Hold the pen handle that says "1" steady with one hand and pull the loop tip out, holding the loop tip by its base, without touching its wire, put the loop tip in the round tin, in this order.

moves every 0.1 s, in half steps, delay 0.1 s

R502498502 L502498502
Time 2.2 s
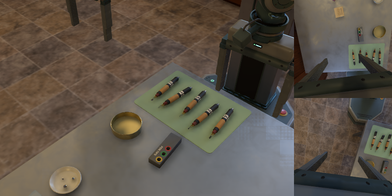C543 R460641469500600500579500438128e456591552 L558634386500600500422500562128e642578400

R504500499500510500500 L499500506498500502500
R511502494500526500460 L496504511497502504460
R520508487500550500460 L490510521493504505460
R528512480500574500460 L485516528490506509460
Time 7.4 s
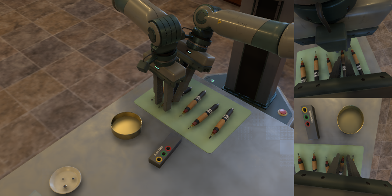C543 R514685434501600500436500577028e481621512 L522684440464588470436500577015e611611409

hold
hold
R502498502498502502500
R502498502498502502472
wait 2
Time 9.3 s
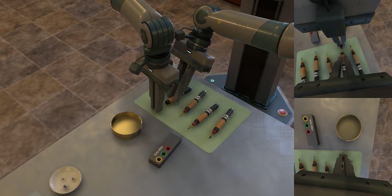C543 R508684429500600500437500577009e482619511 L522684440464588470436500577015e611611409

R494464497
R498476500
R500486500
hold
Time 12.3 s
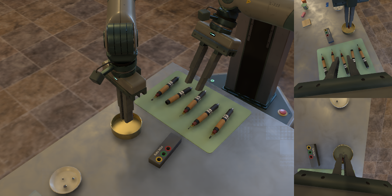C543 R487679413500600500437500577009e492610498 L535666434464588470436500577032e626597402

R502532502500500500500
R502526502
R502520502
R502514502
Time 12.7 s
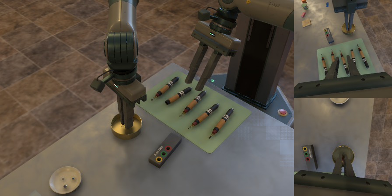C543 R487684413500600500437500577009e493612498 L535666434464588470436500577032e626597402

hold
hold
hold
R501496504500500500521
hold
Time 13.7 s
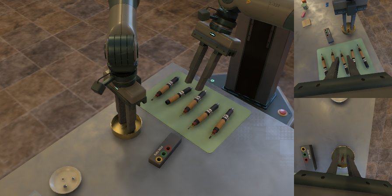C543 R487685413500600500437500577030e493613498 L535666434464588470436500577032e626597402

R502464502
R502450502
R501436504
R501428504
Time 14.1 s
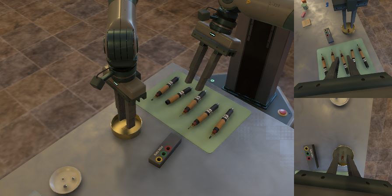C543 R487679413500600500437500577030e492609498 L535666434464588470436500577032e626597402

R499430504
R502440502
R502454502
R502468502
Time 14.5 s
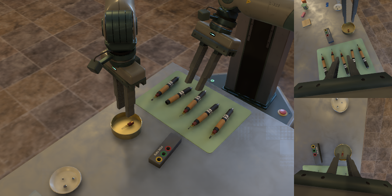C543 R487668413500600500437500577030e491604498 L535666434464588470436500577032e626597402

R500480502
hold
R501496504
hold
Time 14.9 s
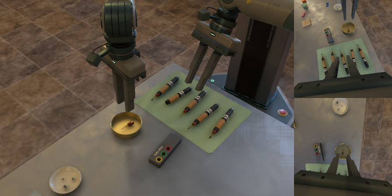C543 R487664413500600500437500577030e491601498 L535666434464588470436500577032e626597402

hold
hold
hold
hold
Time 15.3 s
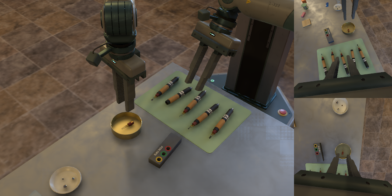C543 R487664413500600500437500577030e491601498 L535666434464588470436500577032e626597402

hold
hold
hold
hold
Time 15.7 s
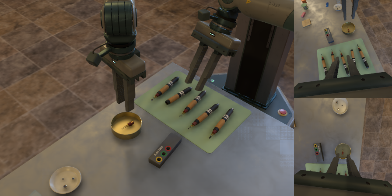C543 R487664413500600500437500577030e490601498 L535666434464588470436500577032e626597402

done
